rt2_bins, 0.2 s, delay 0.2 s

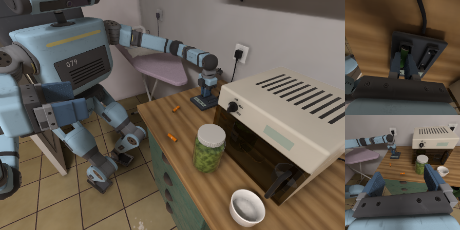R 591 -350 342, 36 91 -18, 93 -35 9, 94. L 687 270 39, 0 0 -100, 84 -54 0, 13. Camera 896 -491 525, -37 67 -64, 88 48 -1

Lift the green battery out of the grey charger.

0 128 128 128 128 128 128 0 127 128 130 130 105 128 254
